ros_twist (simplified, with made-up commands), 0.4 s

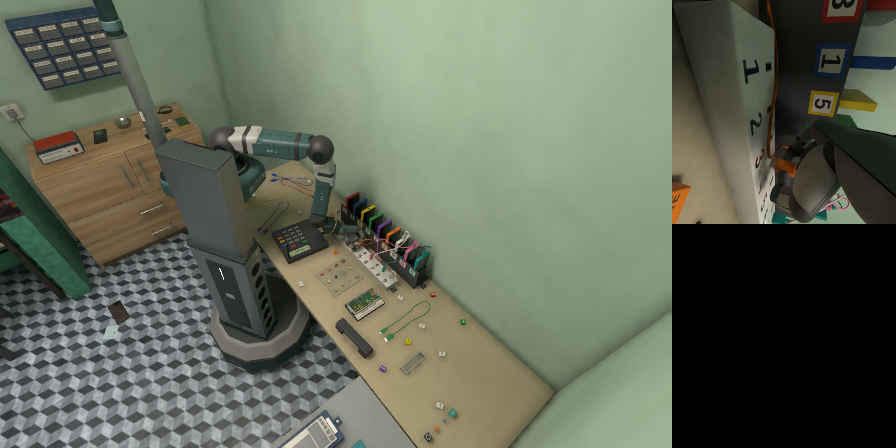R 176 -507 46, -35 -70 -62, 86 -51 10, 3, tips 16 35 105, 18 60 107, 7 45 63. Base. Camera -798 -754 1249, 64 24 -73, 37 -93 1

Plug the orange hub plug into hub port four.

twist: {linear: {x: 0.003, y: 0.003, z: 0.002}, angular: {x: -0.08, y: 0.04, z: 0.05}}
gripper: {position: 0.000}
thumb: {thumb_x: -0.004, thumb_y: -0.009, thumb_z: 0.005}
index: {index_x: -0.003, index_y: 0.008, index_z: 0.005}
middle: {middle_x: 0.000, middle_y: 0.000, middle_z: 0.000}
cmd_vel: {linear: {x: 0.000, y: 0.000}, angular: {z: 0.000}}
